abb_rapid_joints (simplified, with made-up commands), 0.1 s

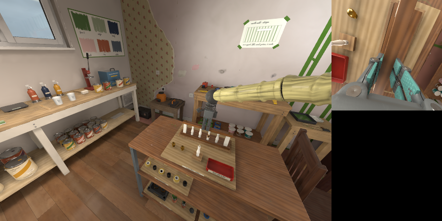R joints 123 17 47 83 -51 -66 -35, 841 -39 929, -1 1 -100, 99 -17 -1, 27. Torso joints 531. Camera 136 29 1407, 83 28 -47, 32 -95 0
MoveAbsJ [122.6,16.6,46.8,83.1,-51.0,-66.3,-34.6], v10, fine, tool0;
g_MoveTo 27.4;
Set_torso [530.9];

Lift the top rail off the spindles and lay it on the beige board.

MoveAbsJ [122.7,16.7,46.7,83.1,-51.0,-66.4,-34.8], v10, fine, tool0;
g_MoveTo 0.0;
